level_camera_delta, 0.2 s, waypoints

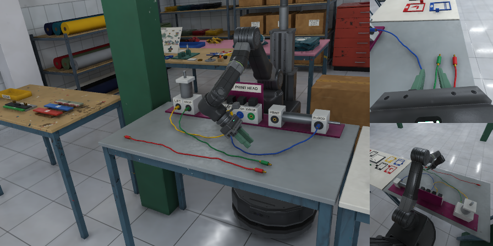R 196 608 1138, 65 70 -31, -43 0 -90, 32. Base. Camera 684, -4 40 92, 99 11 0

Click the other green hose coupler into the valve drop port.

R520519473497518497500 B500500500
